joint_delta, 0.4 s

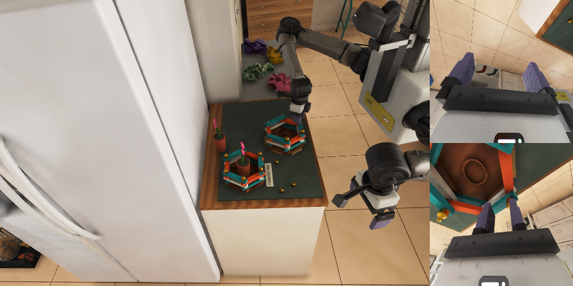R joints 114 37 -114 130 -80 71 -51, 379 -130 129, 0 0 -100, -66 -75 0, 30. L joints -12 122 23 96 122 -94 18, 429 474 347, 0 0 -100, 0 -100 0, 94. Torso joints 528. Base. Camera 777 808 1036, 1 -70 -71, -98 15 -15

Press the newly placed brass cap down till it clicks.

R482497489502471484511499 L502500499499500497499500 T499 B500500500
